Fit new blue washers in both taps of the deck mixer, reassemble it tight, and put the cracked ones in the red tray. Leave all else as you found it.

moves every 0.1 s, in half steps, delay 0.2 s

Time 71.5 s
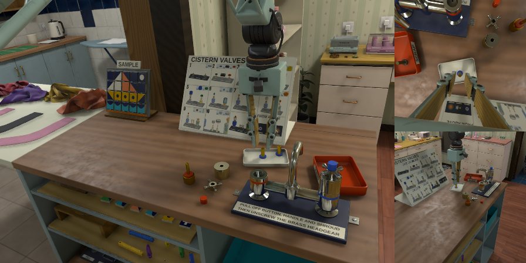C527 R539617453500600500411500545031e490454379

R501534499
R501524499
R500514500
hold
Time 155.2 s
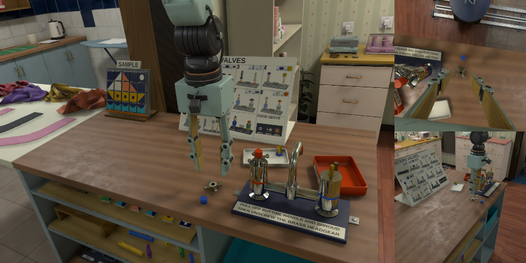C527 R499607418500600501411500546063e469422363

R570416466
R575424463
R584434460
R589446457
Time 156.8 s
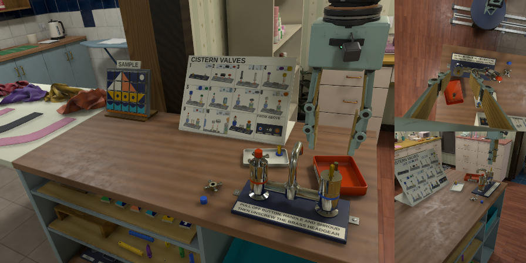C527 R565584386498600501411498546063e500418332

R499586501
R497574500
R499548499
R500528500
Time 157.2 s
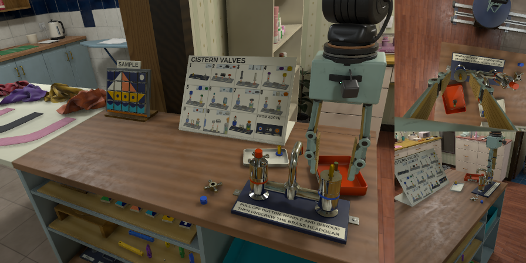C527 R565601386499600500411499546063e506427338

R500512500
hold
hold
R500500500500500500472
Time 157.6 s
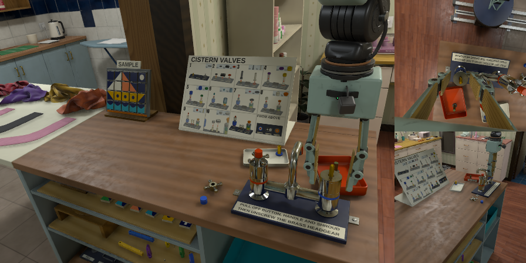C527 R565605386500600500411500546063e507429339

hold
hold
hold
hold
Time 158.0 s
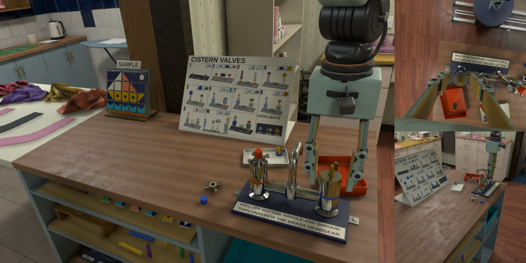C527 R565605386500600500411500546054e508429339

hold
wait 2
R500488500
R500472500
R500448500
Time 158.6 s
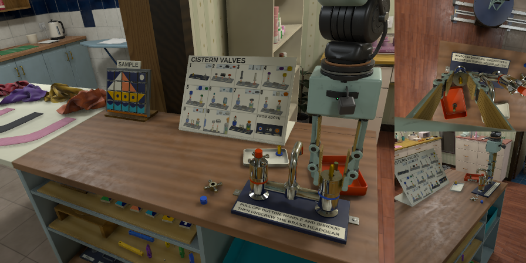C527 R565605386500600500411500546045e507428339

R500428500
R500410500
R499406501
R495424506
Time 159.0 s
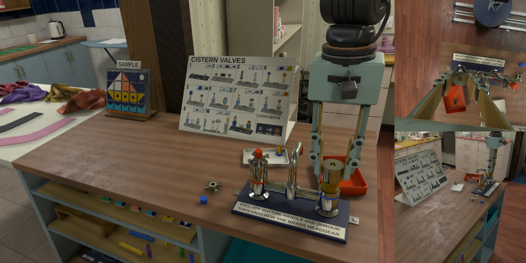C527 R565593385500600500411500546045e501420334

R486448512
R466476528
R444492546
R424500561
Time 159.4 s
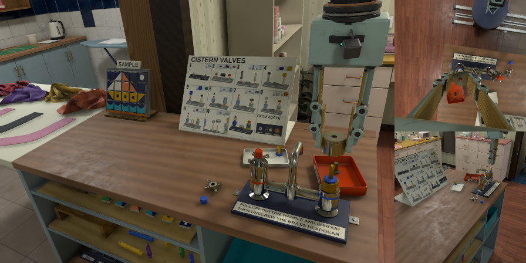C527 R563579387500600500411500546045e495415331

R413502570
R408500573
R409504574
R412518571
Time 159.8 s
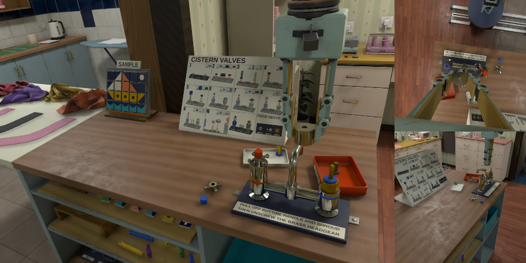C527 R547579400501600499411501546045e485413340

R415534568
R420556562
R426570559
R430578558
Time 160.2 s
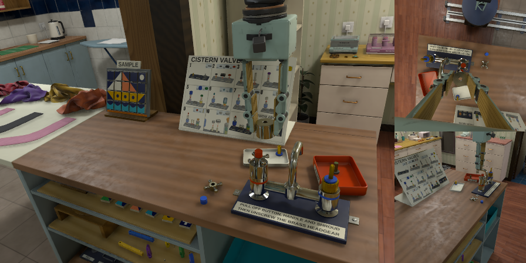C527 R528583415501600499411501546045e477416350

R433580555
R435584552
R439588547
R455594537
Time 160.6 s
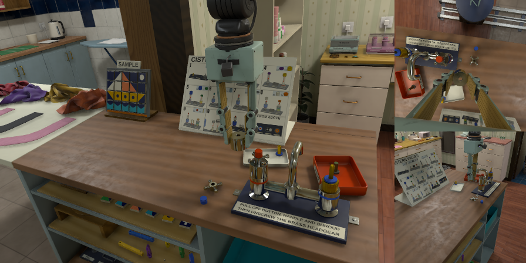C527 R514599427500600499411501546045e474426364

R470594524
R488580510
R497558503
R501536499
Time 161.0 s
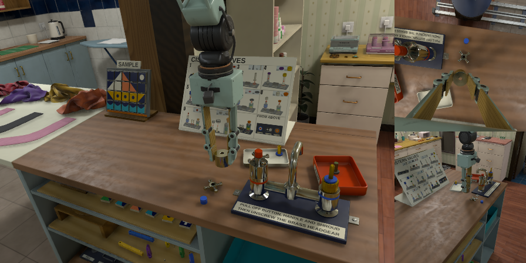C527 R505619434500600499411501546045e474438376

R501522499
hold
hold
hold
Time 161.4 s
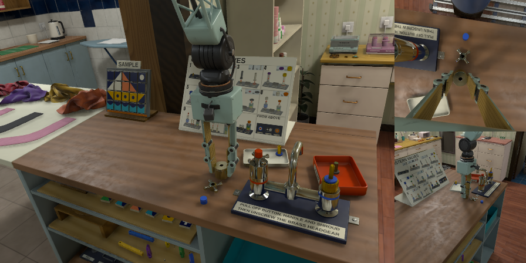C527 R505625434500600500411500546045e475441378

hold
R501502499500500500518
hold
hold
hold
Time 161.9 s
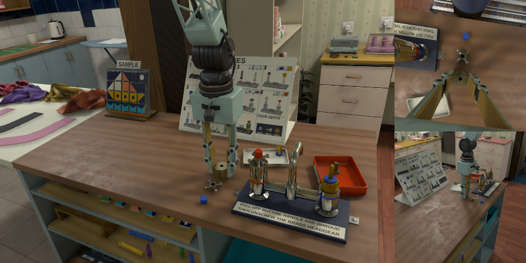C527 R505626433499600500411499546053e476441378

R500492500
R500478500
R500454500499500499488
R503428500499502499500
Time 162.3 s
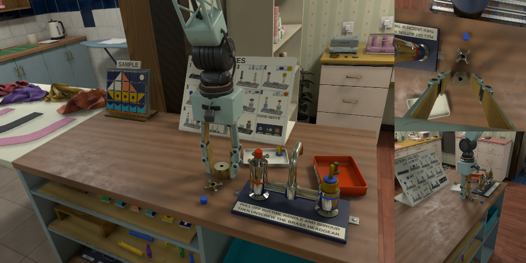C527 R505625433500600500411499546063e475440377

R510408495500514500500
R518400484500532500500
R533402473499552501500
R544404465499566501500
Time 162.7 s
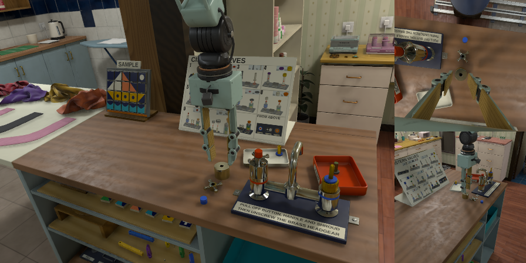C527 R506609433501600501414500552051e472428368

R557412457499574501500
R562420451499578501500
R566438447499580501500
R567460445499582501500
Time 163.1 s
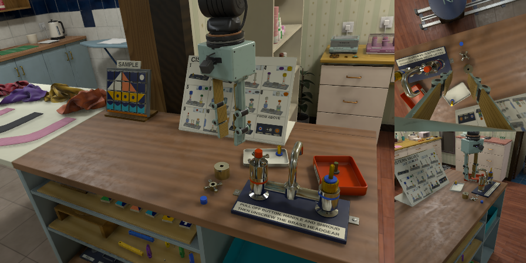C527 R516590425500600501448499585051e473417355

R570482445497584500500
R570496445497584500500
R570502445497584500500
R570500442499584499500
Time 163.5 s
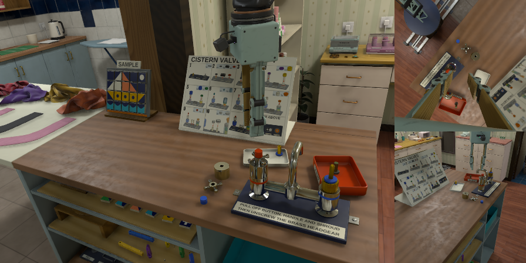C527 R530582414500600501505499600051e480414346

R569500444499582499500
R569500444499582499500
R570502445499584499500
R570502445499584499500
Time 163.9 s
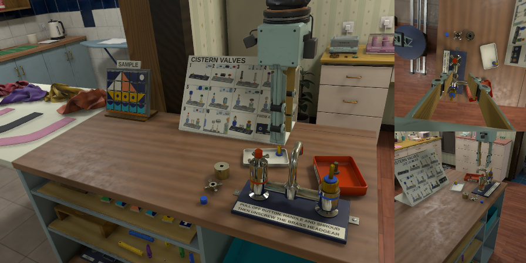C527 R544582402499600501561499579051e488415339

R565500448499582499500
R559500451497582497500
R548510463497582497500
R533526473499584499500
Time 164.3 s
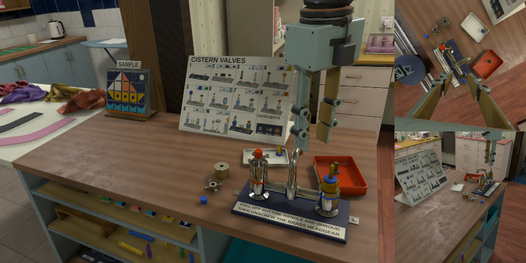C527 R558582391499600501596500530051e496416333

R521552484499582499500
R508576494499582499500
R500586500499572499500
R497582500499556499500
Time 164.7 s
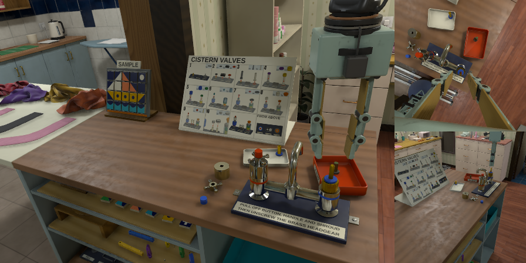C527 R565590386499600501595501470051e503422334

R500562500500534497500
R500540500500516497500
R500520500501504499472
hold
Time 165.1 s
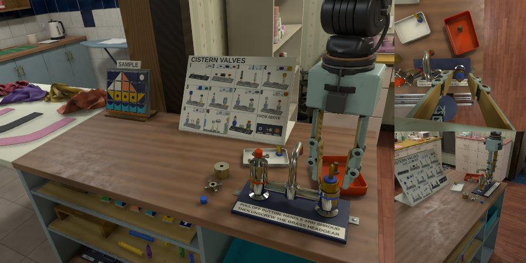C527 R565605386500600500578500438051e508429339

hold
hold
hold
hold
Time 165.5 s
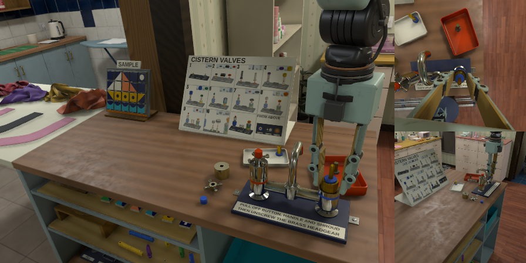C527 R565607386500600500578501438034e508430339

hold
hold
R501498499499484499500
R501498499499464499500
R501498499500440500500
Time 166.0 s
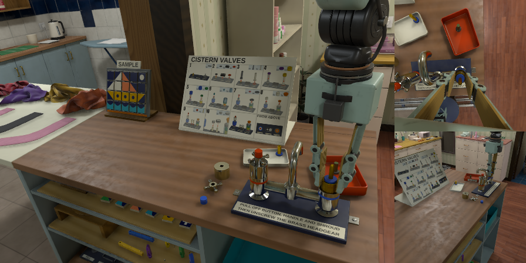C527 R565607386500600500580500440034e508430339

R501498499499422499500
R501498499499412499500
R501498499500412500500
R501498499501414499500
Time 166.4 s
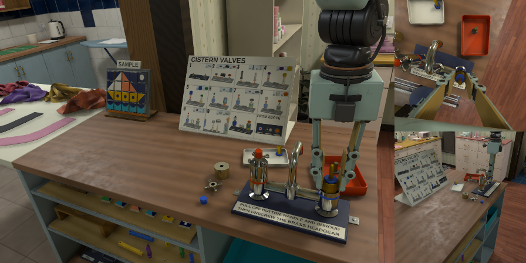C527 R565607386500600500599501486034e508430339

R501498499501416499500
R501498499499414499500
R501498499500414497500
R501498499501414499500
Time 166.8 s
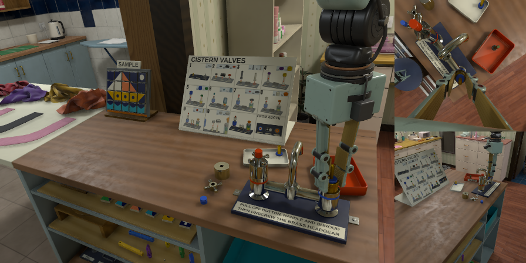C527 R565607386499600500589501546034e508430339

R501498499501416499500
R503498500501414499500
R503500500500414497500
R503500500501414499500
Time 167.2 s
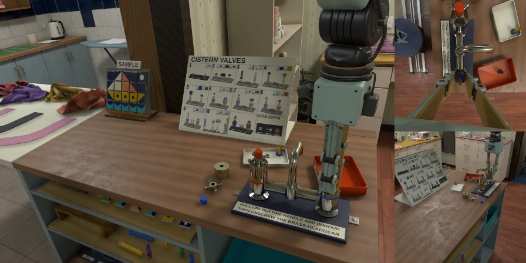C527 R565607386499600500545500589034e508430339

R503500500501416499500
R503500500501414499500
R503500500501414499500
R503500500501416499500
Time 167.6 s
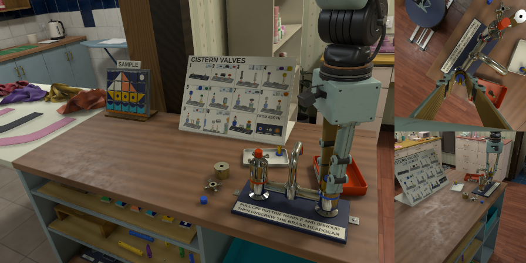C527 R565607386500600500485500599034e508430340

R503500500501416499500
R503500500501416499500
R503500500500414500500
R503500500500414500500
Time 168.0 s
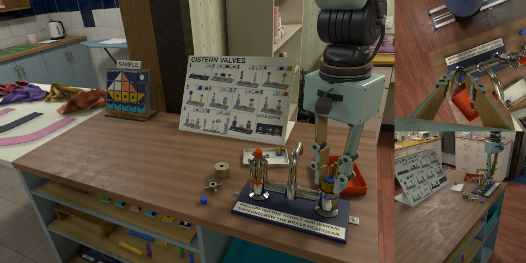C527 R565607386500600500431500572034e508429339

R503500500500414500500
R503500500500416500500
R503500500500416500500
R503500500500414500500
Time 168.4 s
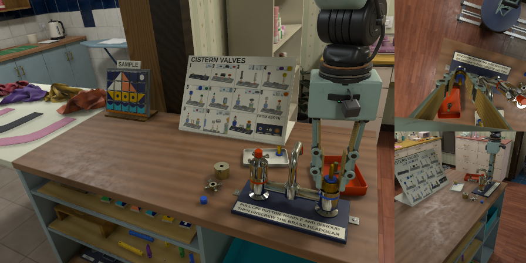C527 R565606386500600500402500518034e508429339

R503500500500414500500
R503500500500416500500
R503500500500416500500
R503500500500414500500
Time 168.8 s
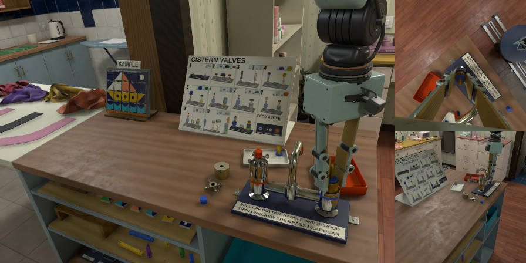C527 R565606386500600500409500458034e508429339

R503500500500414500500
R503500500500414500500
R503500500500414500500
R503500500500416500500
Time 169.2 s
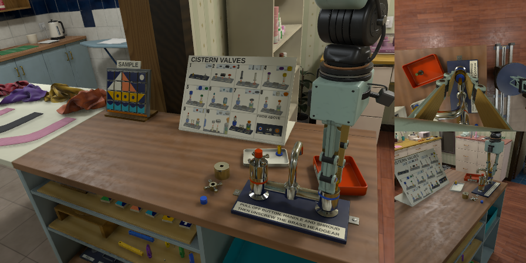C527 R565606386500600500451500413034e508429339

R501500499500414500500
R501500499500414500500
R501500499500418500500
R501498499500434500500
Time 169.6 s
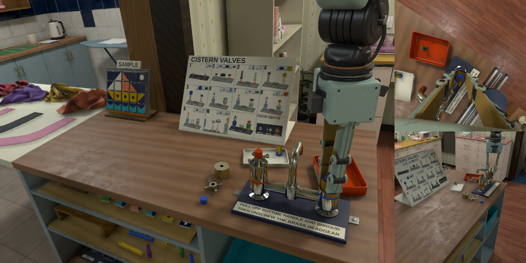C527 R565606386500600500511500401034e508429339

R501494499500452500500
R501494499500474500500
hold
hold
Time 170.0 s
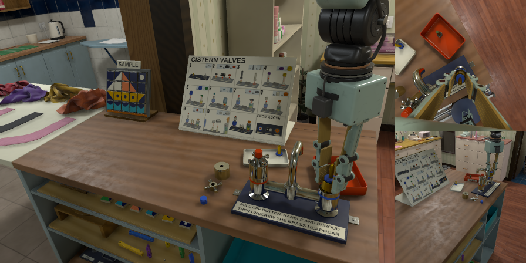C527 R565606386500600500545500411034e508429339

R501494499500500500511
hold
hold
hold
R500500500500502500500
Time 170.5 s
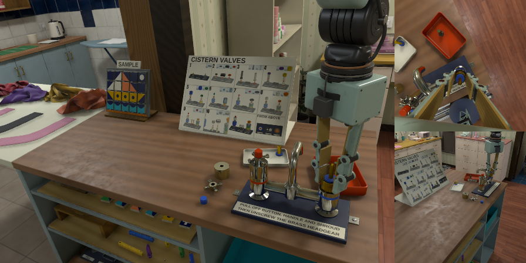C527 R565606385500600500546500411045e508429339

R500504500500516500500
R500506500500534500500
R500506500500558500500
R500502500500576500500
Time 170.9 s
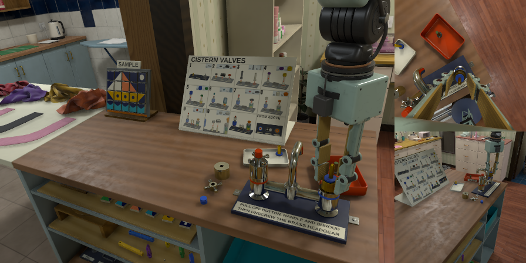C527 R565606386500600500535500406045e508429339

R500498500500584500500
R500500500500584500500
R500500500500584500500
R499500501500586500500
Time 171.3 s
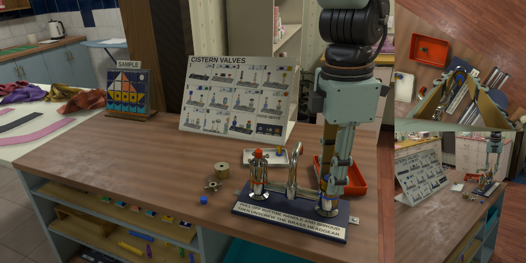C527 R565606386500600500478500403045e508429339

R499500501500586500500
R500500500500586500500
R500500500500586500500
R500500500500586500500
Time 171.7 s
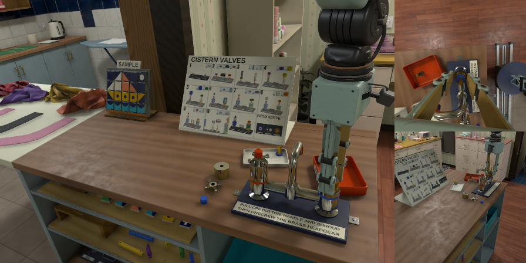C527 R565606386500600500425500434045e508429339

R500500500499584501500
R500500500499584501500
R500500500500586500500
R500500500500586500500
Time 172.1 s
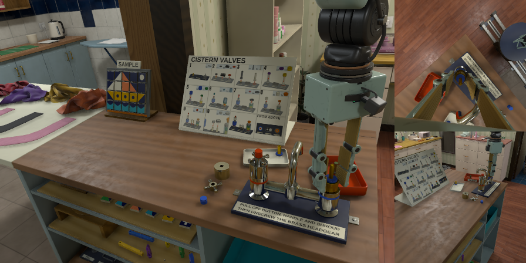C527 R565606386500600500400500491045e508429339

R500500500500584500500
R500500500500584500500
R500500500500586500500
R500500500500586500500
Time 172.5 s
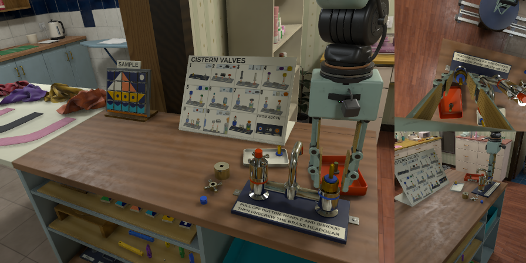C527 R565606386500600500414500551045e508429339

R500500500500586500500
R500500500500584500500
R500498500500584500500
R500500500500586500500
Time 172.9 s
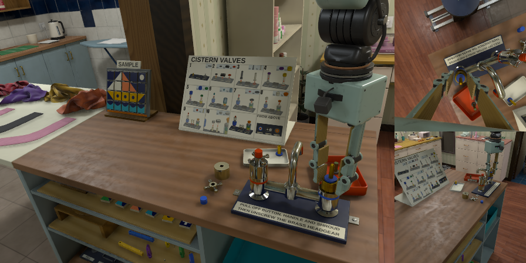C527 R565606386500600500460500592045e508429339

R500500500500584500500
R500500500500584500500
R500500500500586500500
R500500500500586500500
